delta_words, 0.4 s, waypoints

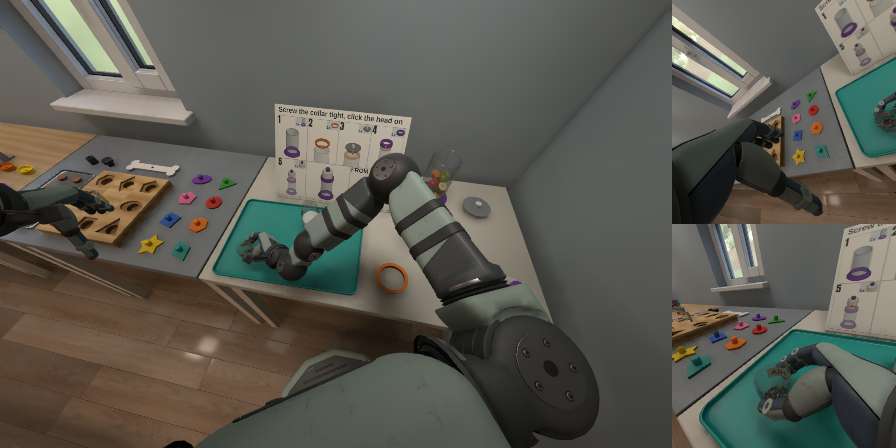R -253 568 319, -82 57 -2, -2 1 100, 40, tips 13 12 105, 20 65 106, 5 64 106, -8 34 55. L -401 313 215, 1 100 0, 34 0 -94, 81, tips 13 10 103, 18 -89 104, 3 -89 105, -11 -90 102. Base. Head -20 54. Camera 612, 0 81 59, 100 0 0

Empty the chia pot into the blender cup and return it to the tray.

R right 0 ccw 1 close 15t501511498i500494499m500495498r500500497 L right 0 tipaway 0 B500500500
